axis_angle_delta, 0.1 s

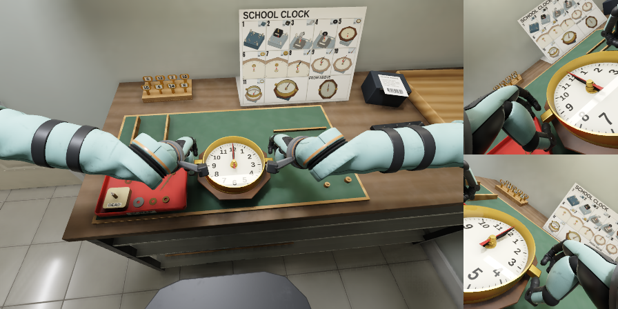R 435 -139 82, 5 20 -98, 100 -4 4, 15, tips 14 20 90, 14 59 91, 5 37 61. L 442 54 82, 4 -21 -98, -100 4 -5, 15, tips 14 -20 90, 14 -59 91, 5 -37 61. Base. Head -5 46. Camera 149 -8 519, 58 -6 -81, -8 -100 1

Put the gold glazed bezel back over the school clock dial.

right position: 0.2 -1.9 1.8; rotation: -0.77 -0.42 0.48 0.1; gripper: 1.6; thumb: 0.0 -0.1 0.0; index: -0.1 0.2 0.0; middle: 0.1 0.0 0.1
left position: 0.2 1.9 1.8; rotation: 0.76 -0.08 -0.65 0.1; gripper: 1.6; thumb: 0.0 0.1 0.0; index: -0.1 -0.2 0.0; middle: 0.0 0.0 0.0
base: 0.0 0.0 0.0
